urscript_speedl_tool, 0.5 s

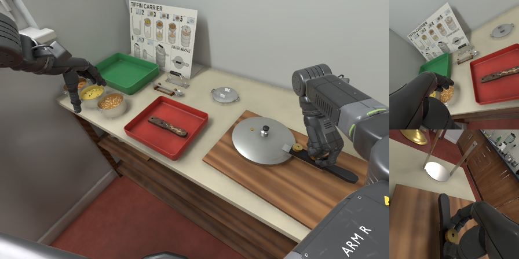R 325 496 324, 1 100 0, 35 0 -94, 23, tips 15 28 124, 24 64 126, 7 66 126, -10 43 55, -22 42 51. L -310 316 429, 0 100 0, -22 0 -97, 96, tips 15 12 123, 21 -106 124, 4 -106 125, -13 -107 122, -28 -104 102. Base. Camera 1368, -5 75 67, 100 7 0

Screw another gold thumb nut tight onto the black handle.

speedl(in_tool([0.000, -0.002, -0.011, 0.01, 0.00, -1.98]), a=5) # right
rq_move(161) # right
set_thumb([0.000, -0.011, 0.000]) # right
set_index([-0.002, 0.015, 0.000]) # right
set_middle([0.000, 0.012, 0.000]) # right
set_ring([0.001, -0.004, 0.014]) # right
set_little([0.001, -0.006, 0.011]) # right
speedl(in_tool([-0.001, 0.000, 0.000, 0.00, 0.00, 0.00]), a=5) # left
rq_move(0) # left
set_thumb([0.000, 0.000, 0.000]) # left
set_index([0.000, 0.000, 0.000]) # left
set_middle([0.000, 0.000, 0.000]) # left
set_ring([0.000, 0.000, 0.000]) # left
set_little([0.000, 0.000, 0.000]) # left
set_base([0.000, 0.000, 0.000])
